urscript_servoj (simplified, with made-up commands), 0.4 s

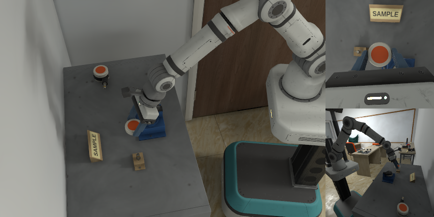R joints -26 36 91 -3 26 4, 675 299 113, 41 18 -89, 42 -91 1, 59. Torso joints 535. Base. Camera 509 1001 1094, 6 -62 -78, -100 -9 0
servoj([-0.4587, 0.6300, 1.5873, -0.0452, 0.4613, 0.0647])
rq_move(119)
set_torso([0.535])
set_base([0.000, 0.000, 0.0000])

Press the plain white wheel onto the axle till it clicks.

servoj([-0.3693, 0.5088, 1.8012, -0.0318, 0.3784, 0.0319])
rq_move(152)
